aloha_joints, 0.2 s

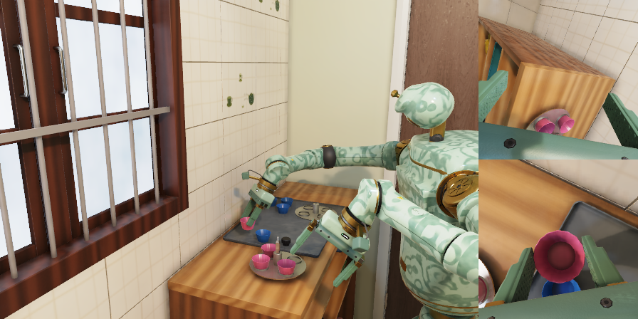R joints 91 34 -82 89 -138 78 13, 650 -134 86, 48 20 -85, 40 -92 1, 54. L joints 57 83 -35 141 98 -92 166, 441 313 164, 56 -8 -82, 82 -12 57, 110. Torso joints 262. Base. Camera 505 1149 609, 13 -96 -23, -99 -13 -1
[0.994, 1.448, -0.617, 2.465, 1.702, -1.612, 2.901, 1.00, 1.588, 0.598, -1.434, 1.560, -2.402, 1.353, 0.220, 0.49, 0.262, 0.000, 0.000, 0.000]

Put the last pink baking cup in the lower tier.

[0.994, 1.448, -0.616, 2.466, 1.703, -1.612, 2.901, 1.00, 1.601, 0.588, -1.449, 1.709, -2.437, 1.409, 0.289, 0.47, 0.262, 0.000, 0.000, 0.000]
